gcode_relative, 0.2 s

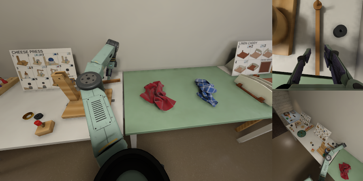R 892 156 67, -3 30 -95, 99 11 0, 42. Base. Head -6 43. Camera 238 -8 502, 72 -7 -69, -10 -99 0

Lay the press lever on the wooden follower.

G91 G1 X-0.6 Y4.1 Z-9.1
